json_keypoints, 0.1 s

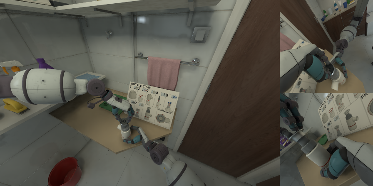R 574 157 26, -3 96 -29, 100 3 0, 58, tips 21 19 153, 30 96 155, 6 98 154. L 575 161 200, -1 -1 -100, -19 98 -1, 28, tips 21 -34 153, 33 -82 155, 9 -82 155. Base. Camera 213 12 657, 81 11 -57, 14 -99 0
{"right": {"points": [578.1, 42.1, 61.7, 535.2, 155.4, 26.5, 613.0, 158.1, 26.2], "thumb": [21.2, 18.9, 152.6], "index": [29.9, 96.3, 154.9], "middle": [5.9, 98.0, 154.4]}, "left": {"points": [576.2, 162.5, 320.0, 570.8, 184.3, 199.7, 580.0, 137.3, 200.4], "thumb": [21.2, -34.1, 153.3], "index": [33.4, -82.4, 155.0], "middle": [9.1, -82.4, 154.7]}, "base": [0.0, 0.0, 0.000]}

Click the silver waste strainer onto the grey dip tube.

{"right": {"points": [578.8, 42.1, 61.1, 543.0, 155.7, 25.8, 607.0, 157.8, 25.9], "thumb": [20.7, 26.4, 151.6], "index": [29.5, 91.8, 154.4], "middle": [5.5, 95.5, 153.9]}, "left": {"points": [572.0, 163.3, 336.2, 565.7, 190.4, 216.1, 576.6, 134.4, 216.4], "thumb": [21.2, -28.1, 153.3], "index": [33.4, -87.9, 155.0], "middle": [9.1, -88.0, 154.7]}, "base": [0.0, 0.1, 0.000]}
